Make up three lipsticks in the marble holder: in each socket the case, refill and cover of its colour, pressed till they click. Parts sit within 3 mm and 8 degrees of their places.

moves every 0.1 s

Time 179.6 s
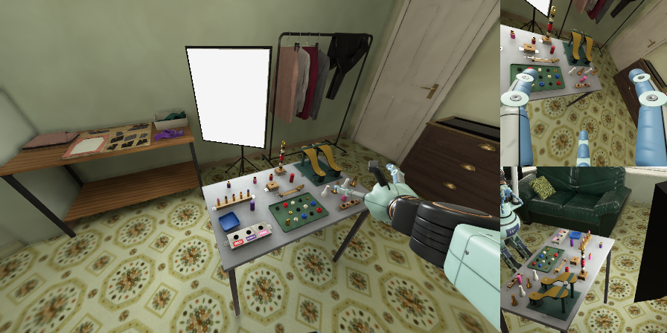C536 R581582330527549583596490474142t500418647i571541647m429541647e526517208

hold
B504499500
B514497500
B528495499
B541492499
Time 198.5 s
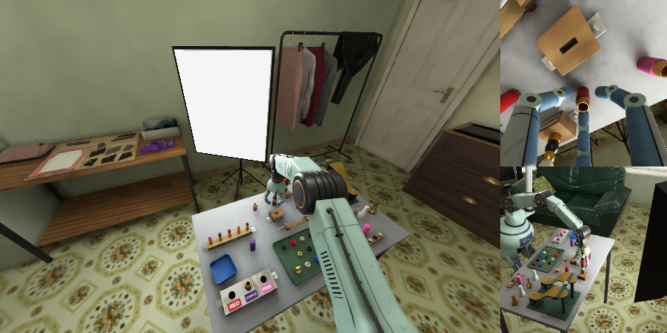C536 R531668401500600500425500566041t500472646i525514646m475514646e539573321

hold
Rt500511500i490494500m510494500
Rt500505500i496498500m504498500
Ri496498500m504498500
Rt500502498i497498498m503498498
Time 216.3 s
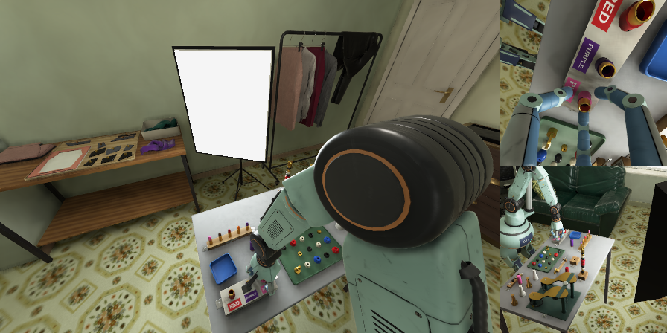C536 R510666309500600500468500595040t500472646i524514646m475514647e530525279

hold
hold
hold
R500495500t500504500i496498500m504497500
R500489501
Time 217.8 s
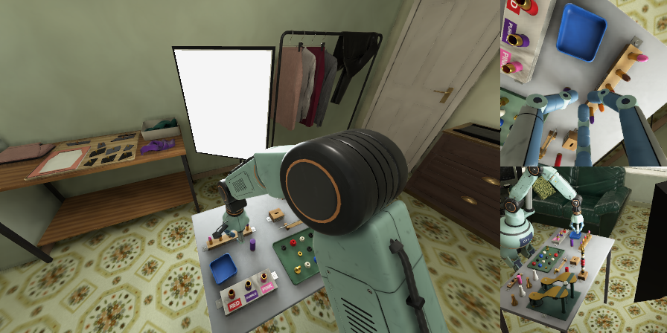C536 R484649342500600499462501592020t500480645i515509645m485509645e523531286

R473504534501499500500i507504503
R479506527501499500500
R486507517
R493506508
R497504503
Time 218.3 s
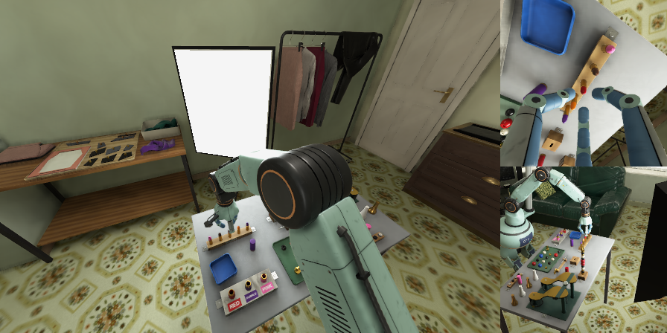C536 R475652352500600500461501592030t500477647i520512647m480511647e516541294

R499502501
hold
hold
hold
R500506499
R500513498
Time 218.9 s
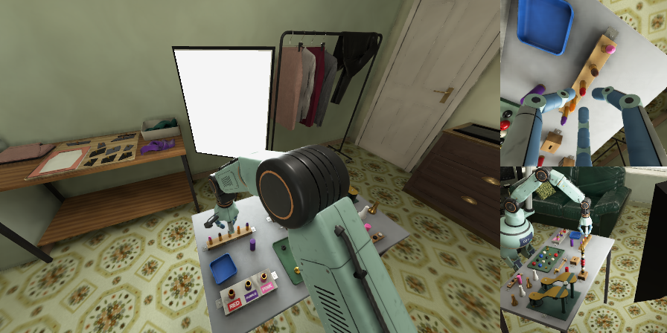C536 R475654352500600500461500592030t500477647i520512647m480511647e515542295

R500518498
R500520499
R501517500
R500512500
R500506500
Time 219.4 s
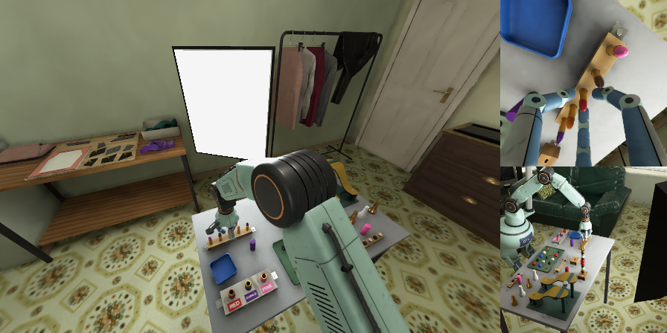C536 R475663352500600500461500592030t500477647i520512647m480511647e514545297

R500503500
hold
hold
R500500500
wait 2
Rt500512500i490494500m511494500
hold
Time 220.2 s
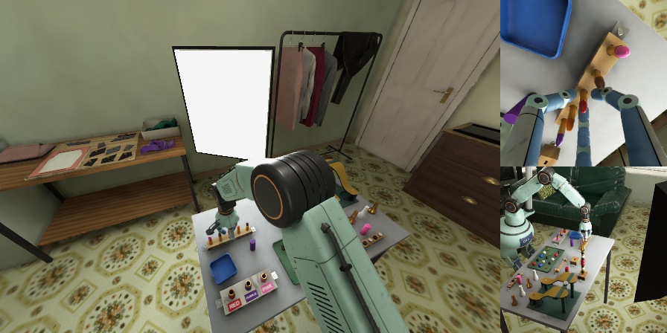C536 R475663352500600500461500592020t500483647i516510647m484509648e514546298

Rt500507500i494497500m505497499
Rt500504498i494496497m507496496
Rt500507496i491494494m510494494
Rt500509496i489493494m512493494
Ri490495495
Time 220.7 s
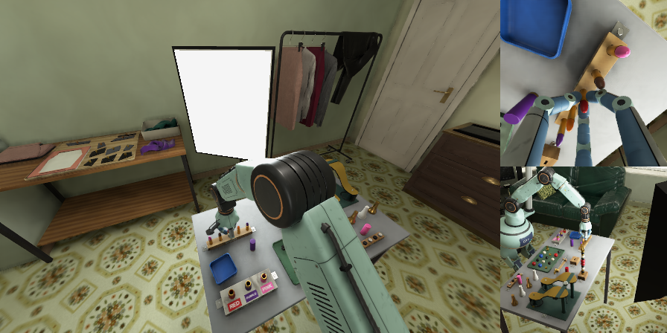C536 R475663352500600500461500592008t500488646i511506646m490506646e514546298

Rm510494495
Ri490495495
hold
hold
R500496500
R500490500
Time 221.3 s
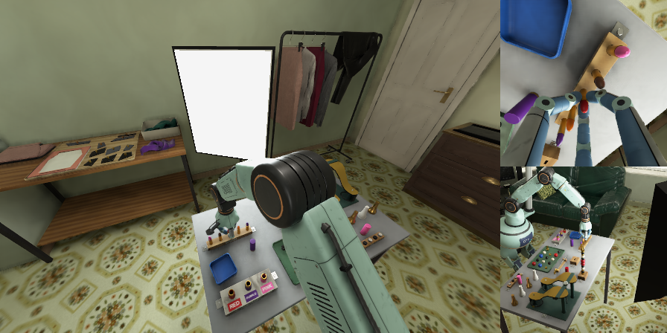C536 R475663352500600500461500592008t500488646i511506646m490506646e514545297

R500485499
R500481498
R501477490
R503477479
R504480467
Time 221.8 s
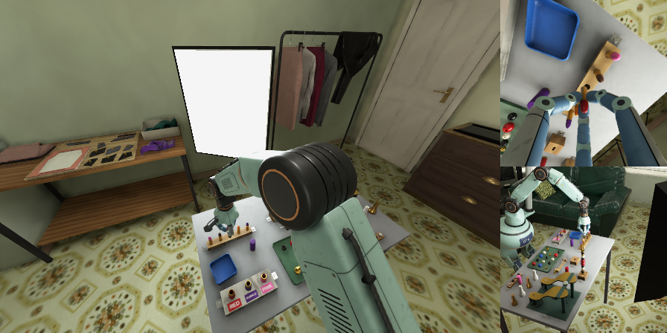C536 R476652347500600500461500592008t500488646i511506646m490506646e517538291

R505485459
R506489454
R506492452
R506495450
R506497450
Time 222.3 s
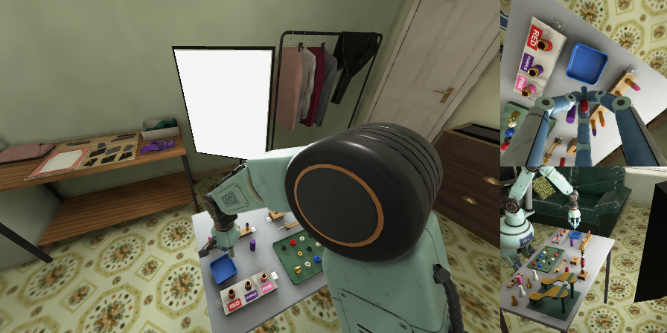C536 R479647322500600501461499592008t500488646i511506646m490506646e523525276

R506499452
R506502454
R505505461
R504506470
R503506481
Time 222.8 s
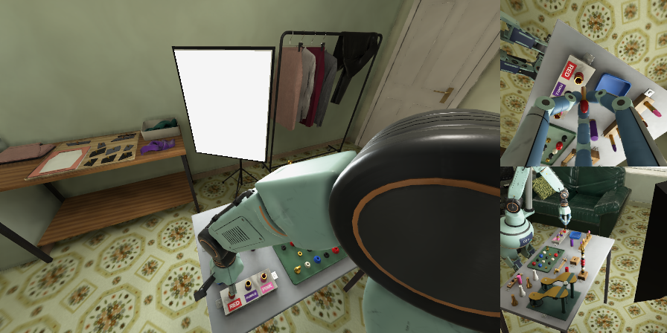C536 R482648300500600501461500592008t500488646i511506646m490506646e527520267

R501506490
hold
R500502500
R500501500
hold
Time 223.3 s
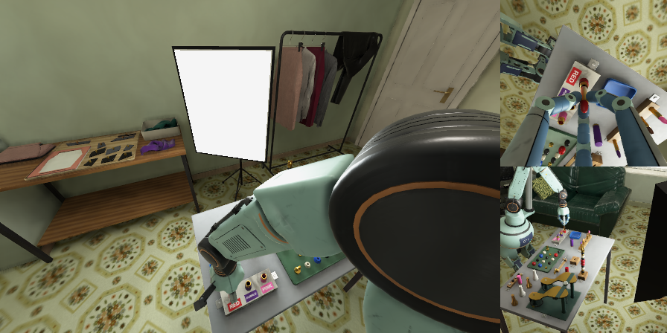C536 R482650297500600500461500592008t500488646i511506646m490506646e526520267

hold
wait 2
R500502500
R500505500
R501506501
R501506502
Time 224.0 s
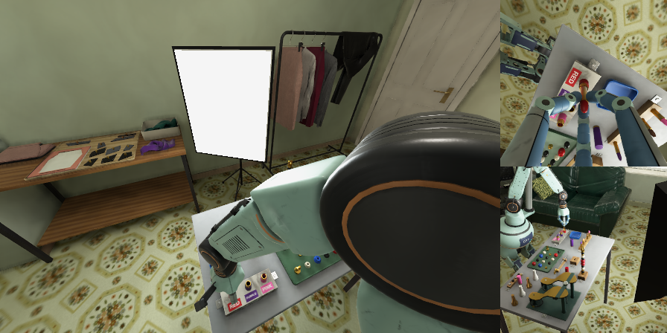C536 R482652297500600500461500592008t500488646i511506646m490506646e525521268

R501506501
R500505500
R500503500
hold
hold
R500504500t500510494i488492493m512493493
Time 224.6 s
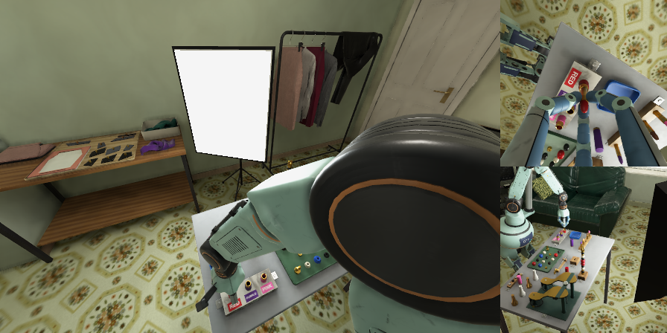C536 R482654298500600500461500592008t500488646i511506646m490506646e524521269

R500507500t500516490i480488487m520489487
R500509500t500519488i477486483m523487483
R500509499t500520488i476485482m525486482
R500510499t500520488i474485481m525485481
R500510500t500521487i474484480m526485481
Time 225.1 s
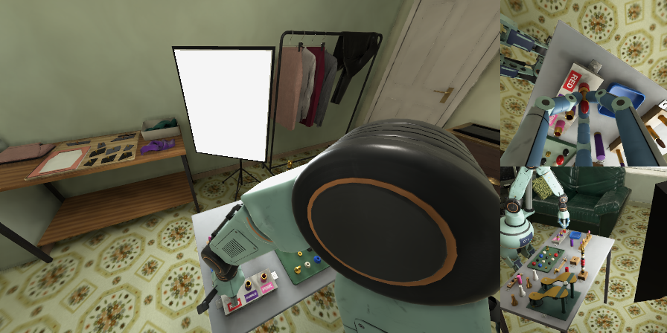C536 R482658297500600500461500592007t500489645i511506646m491506646e521523271

R500510500
R500513499t500520488i474485480m527484479
R499514499t500520487i473485480m527484478
R499515500
R499514500
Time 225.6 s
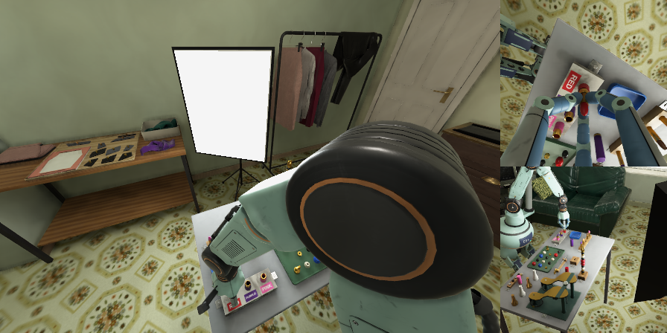C536 R482659298500600500461499592006t500489644i510506644m490505644e520524272

R500512499t500521488
R500507499
R500502499
R499499499
R499495499
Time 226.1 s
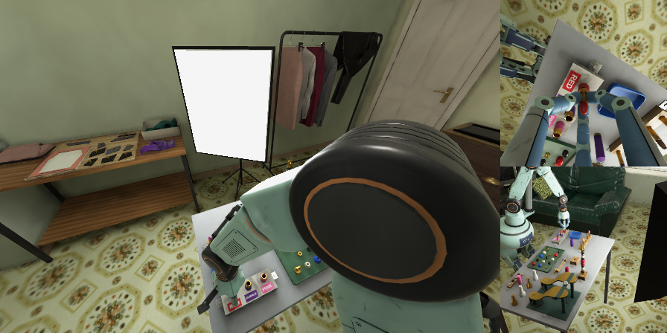C536 R482659298500600500461500592006t500489645i510506645m490505645e521523272

R500494500
R500494500
hold
hold
hold
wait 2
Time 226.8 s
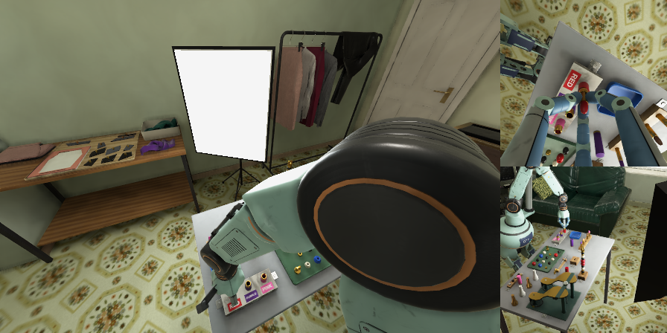C536 R482656297500600500461500592007t500489645i510506645m490505645e522523270

R500503500t500511494i485491491m515492491
R500506500t500499500i499500500m501500500
R500505500t500498500i502501500m498501500
Rt500496500i503502500m497502500
Rt500492500i507504500m492505500
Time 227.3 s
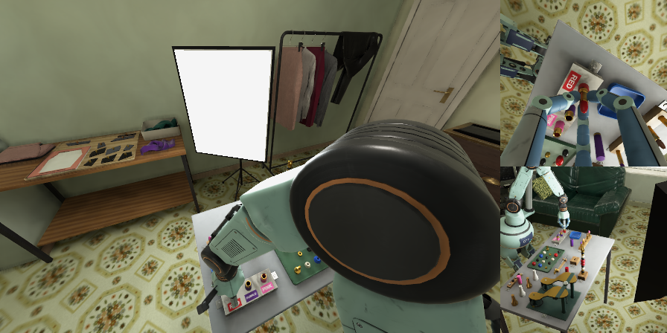C536 R482658297500600500461500592014t500485646i513507646m487506645e521523271

Rt500491500i509505500m492506500
Ri506504501m494504501
Rt500497501
hold
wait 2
R500495500
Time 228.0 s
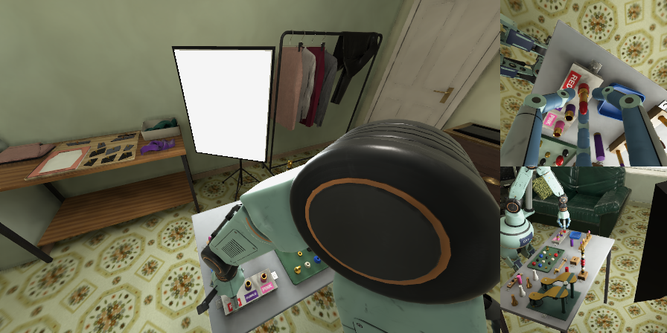C536 R482658297500600500461500592030t500477647i520512647m480511646e521523271

R500490500
R500485500
R501482501
R502481508
R503483516500501500500
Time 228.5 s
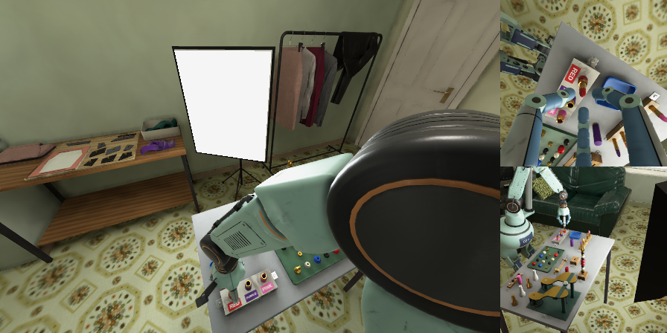C536 R483649300500600500461500592030t500477647i520512647m480511646e526520267

R504488528500502500500
R507493537500503500500
R508497544500504500500
R508498547500506500500
R509500549501507499500
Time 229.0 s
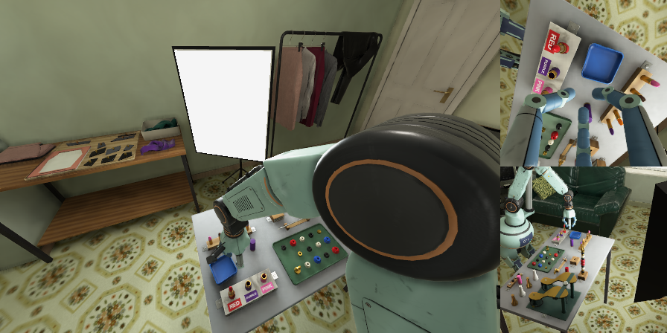C536 R486646322499600499469500595030t500477647i520512647m480511646e527523274

R509502549501508499500
R509504549501508500500
R509505550501507500500
R509506549501506500500
R509507545501505500500
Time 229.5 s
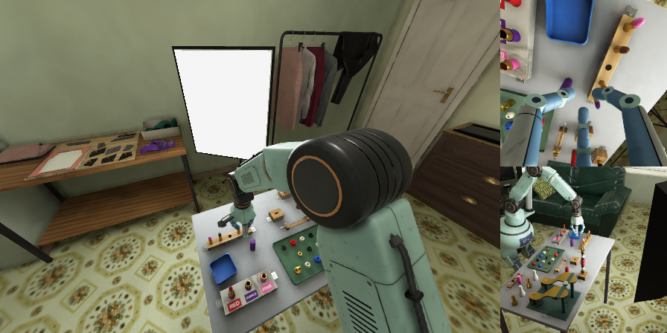C536 R492648348500600500481500598030t500477647i520512647m480511646e525532288

R507509538501504500500
R505509530
R503508518501501500500
R502507509
hold
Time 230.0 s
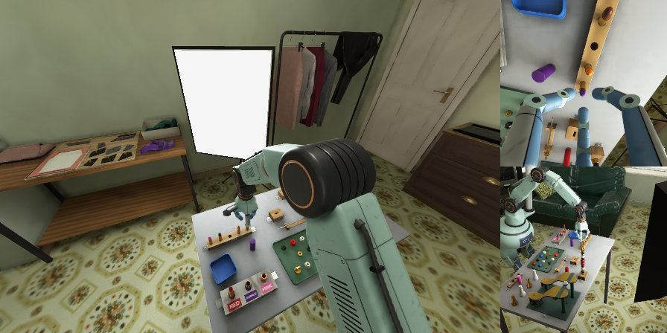C536 R494652360500600500485500599030t500477647i520512647m480511646e524540296

R500502501
hold
hold
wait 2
R501506499
R503513499499501500500
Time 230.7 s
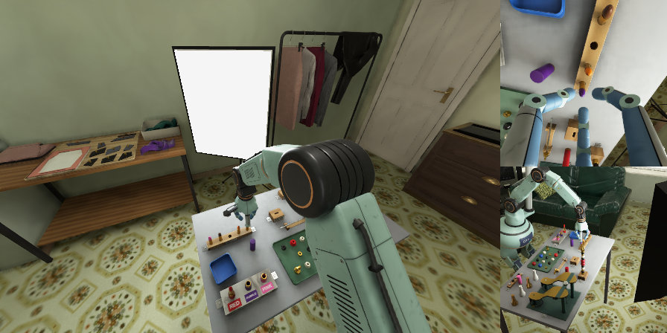C536 R494654360500600501484499599030t500477647i520512647m480511646e524540297

R503517500
R501519500500500500500
R500517499
R500512499
R500507500
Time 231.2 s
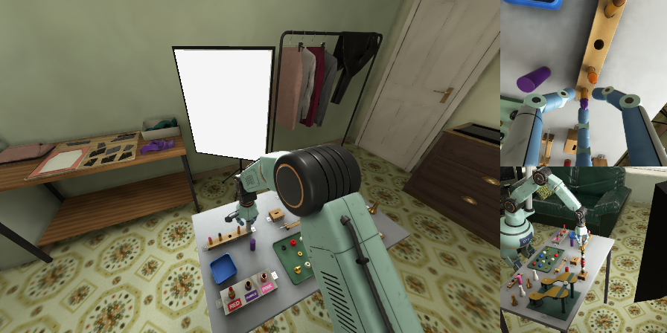C536 R495662360500600500485500599030t500477647i520512647m480511646e523544300

hold
hold
R500500500
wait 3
Rt500512500i490494500m510494500
hold
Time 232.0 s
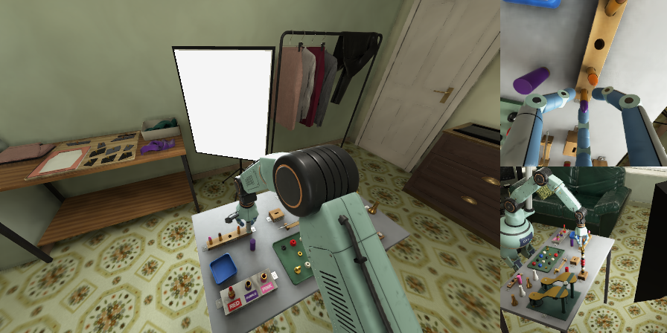C536 R495663360500600500485500599026t500479647i519511647m482510647e523544301

Rt500507500i494497500m505497500
Rt500505498i494496497m506497497
Rt500507496i491494495m510495495
Rt500509496i489493494m512494494
Rt500508496
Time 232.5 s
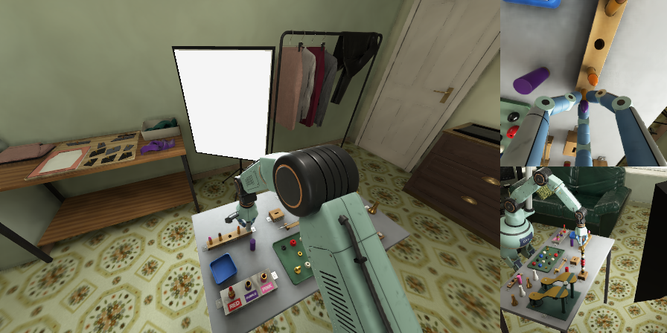C536 R495663360500600500485500599009t500488646i511506646m489506646e523544301

Rm510495495
hold
Ri489495494
hold
R500497500
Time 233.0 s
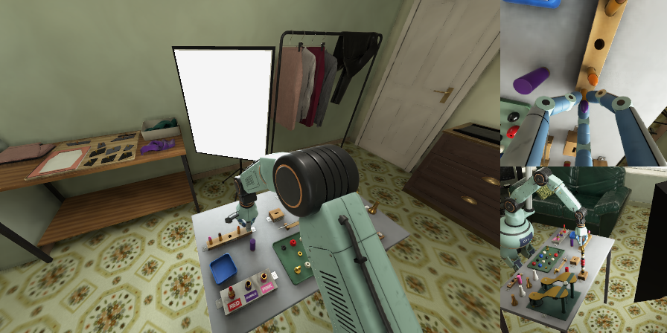C536 R495663360500600500485500599008t500489646i511507646m489506646e523544301

R500493500
R500487500
R500481500
R500477495
R500476487
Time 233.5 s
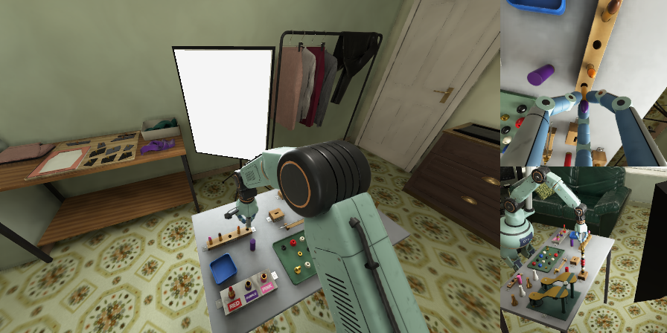C536 R495655359500600500485500599008t500489646i511507646m489506646e524540297

R500478476
R501483464
R501487455
R501491450
R502494448
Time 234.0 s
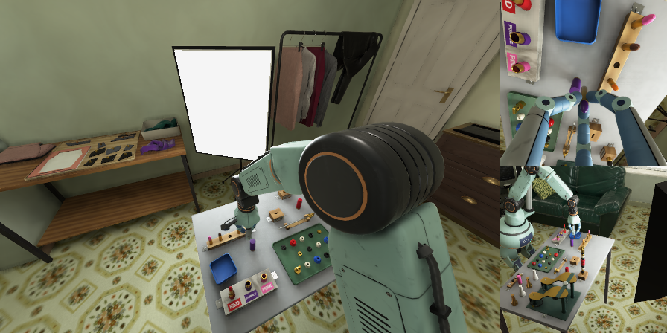C536 R495647339500600501485499599008t500489646i511507646m489506646e528527282

R502497448
R501499449
R501501450
R501504454
R501506462
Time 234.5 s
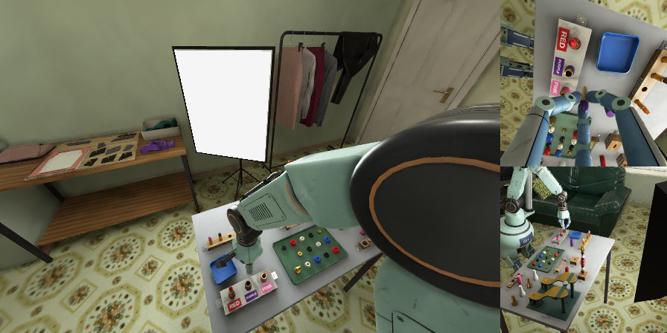C536 R496647311500600501485499599008t500489646i511507646m489506646e532519268

R500507474
R500507485m510494494
R500505493
R500503498
hold
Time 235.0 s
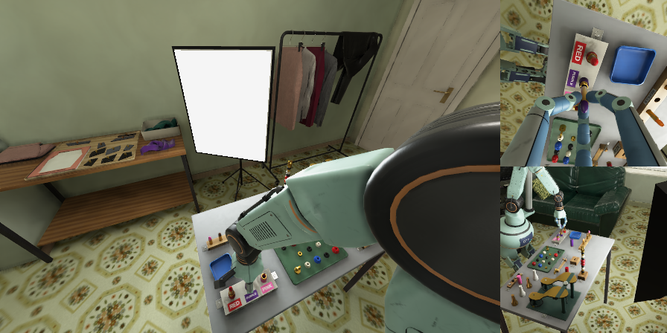C536 R496650303500600500485500599008t500489646i511507646m489506646e532518266

hold
hold
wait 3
R500503500
R501505500
R501506500
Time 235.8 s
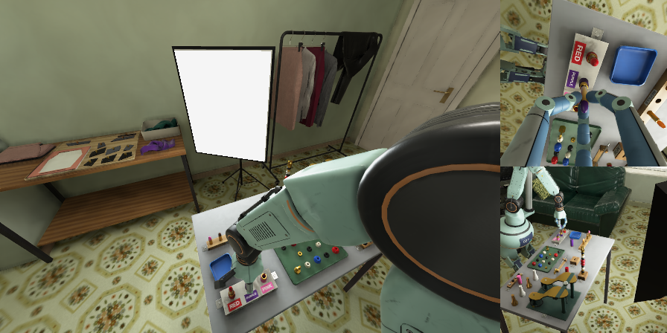C536 R496651303500600500485500599008t500489646i511507646m489506646e532519267

R501506501
R501506501
R501505500
R500503500
hold
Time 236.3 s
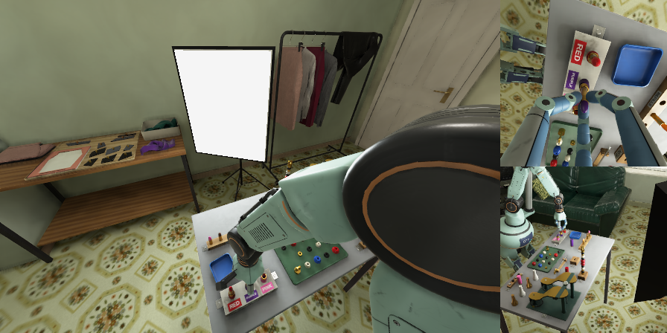C536 R496654304500600500485500599008t500489646i511507646m489506646e531520269

hold
hold
R500504499t500512493i483490489m517490489
R500508499t500519489i475486482m525486482
R500509500t500520488i475485481m525486481
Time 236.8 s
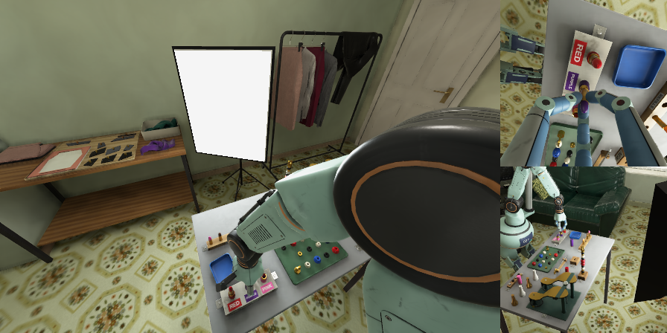C536 R496656303500600500485500599007t500489646i510506646m490505646e530520270

R500509500i474485480m525486480
R500509500i474485481m525486481
R500510500
R500510500
R500513500t500520488i474485481
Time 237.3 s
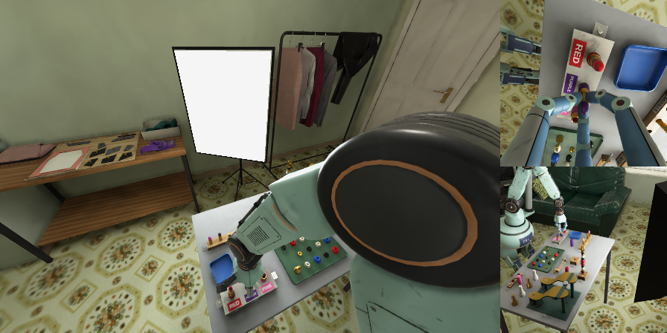C536 R496659304500600500485500599006t500490645i510506645m490505645e527522273

R500514500t500521487i473485480m526485480
R500515500i473484480m527485480
hold
R500512500
R500507500
R500502499
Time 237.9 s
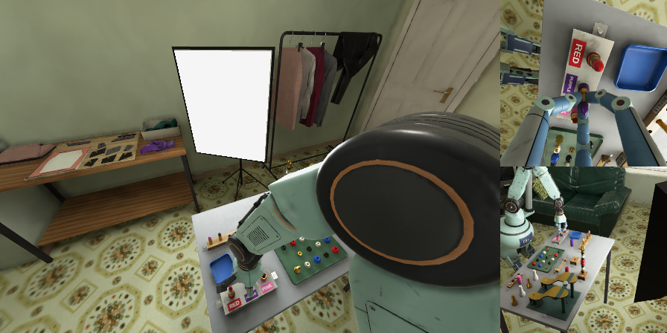C536 R496659304500600500485500599006t500489645i510506645m490505644e527522273

R500499499
R500496500
R500494500
R500494500
R500496500
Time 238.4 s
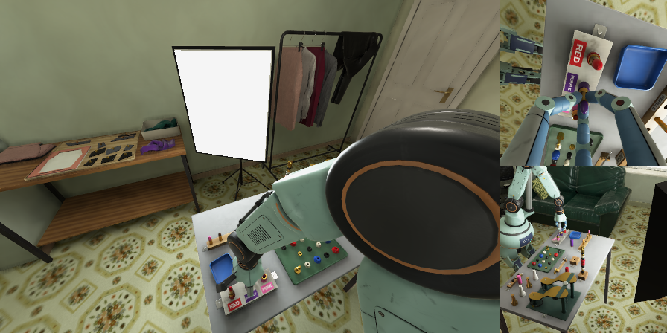C536 R496657303500600500485500599006t500489646i510506645m490505645e529521271

hold
hold
hold
hold
R500504500t500512494i485492491m515492491
R500507500t500500499i499500500m501500500
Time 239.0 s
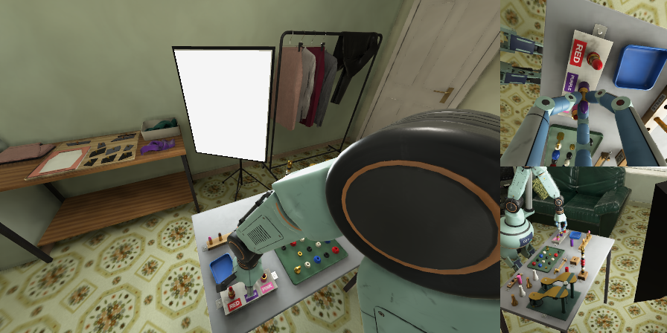C536 R496657303500600500485500599007t500488646i511506646m490505645e529521271

Rt500498500i502501500m498501500
Rt500496500i503502500m497502500
Rt500491500i508505500m492505500
Rt500490500i508505500m491506500
Rt500493501m494505501
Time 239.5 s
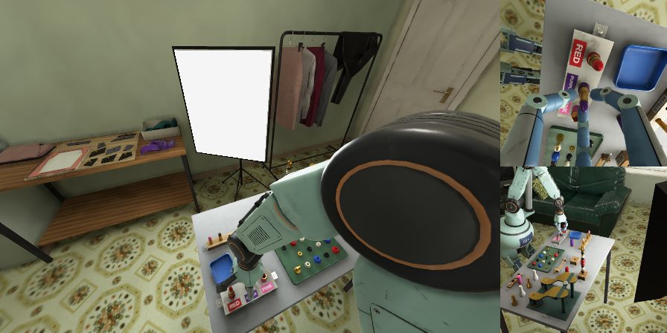C536 R496658303500600500485500599027t500478646i519511646m481510646e528522272

Ri503502501
Rm499501501
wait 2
R500496500
R500490500
R500483500
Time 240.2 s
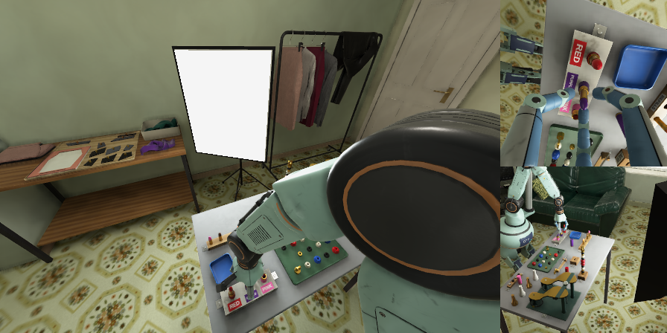C536 R496656303500600500485500599031t500476647i521512647m480512647e529521270

R499480501
R493481507500498500500
R485483515500496500500
R476489524500494500500
R470494530500491500500
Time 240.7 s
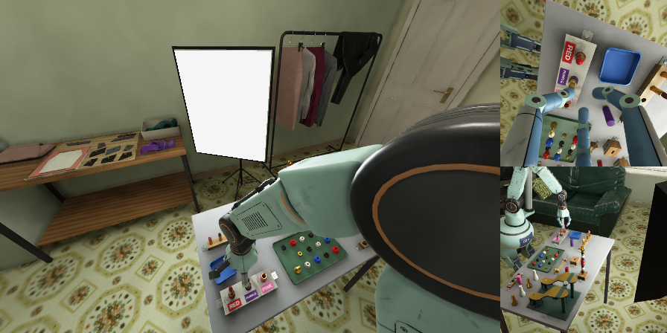C536 R490647310500600500480500598031t500476647i521512647m480512647e530520269

R466498533500487500500
R464501535500484500500
R464503535500482500500
R465504534500482500500
R465506535501484501500
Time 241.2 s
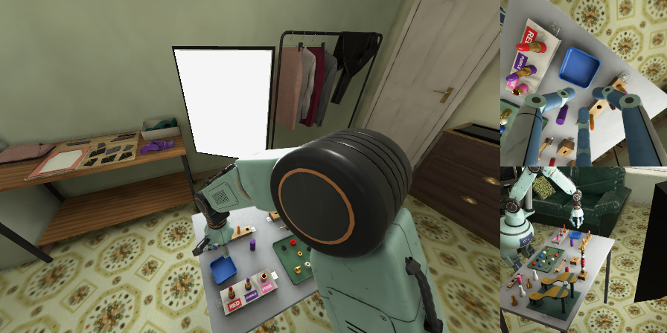C536 R471647328501600499452501588031t500476647i521512647m480512647e518530281

R466508534501487501500
R470509530501490500500
R476510523501493500500
R485509514500496501500
R493507507
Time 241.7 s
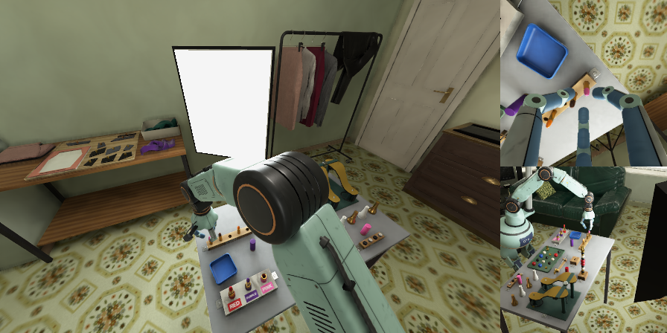C536 R457651343500600499437501578031t500476647i521512647m480512647e507543291

R498504503
R499502501501500500500
hold
hold
hold
